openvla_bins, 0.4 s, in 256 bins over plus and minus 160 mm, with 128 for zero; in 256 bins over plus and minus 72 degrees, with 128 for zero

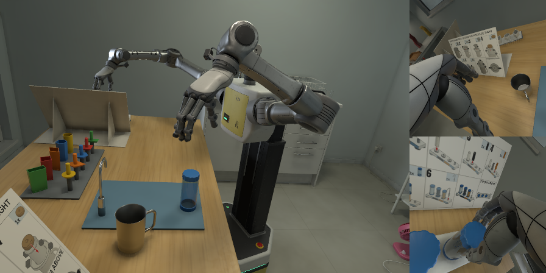R -574 -251 1549, -9 91 39, -59 27 -76, 49, tips 13 18 134, 26 83 136, 7 83 136, -11 44 62. L -19 -22 659, -10 92 39, 63 -24 74, 104, tips 9 10 133, 25 -112 135, 6 -113 135, -11 -113 131. Base. Camera 601, 10 -92 -39

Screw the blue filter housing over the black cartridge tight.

128 129 127 120 198 158 84 128 128 128 128 128 128 128 128 128 128 130 127 128 128 128 128 128 128 255 128 128 128 128 128 128 128 128 128 128 128 128 128 128 128
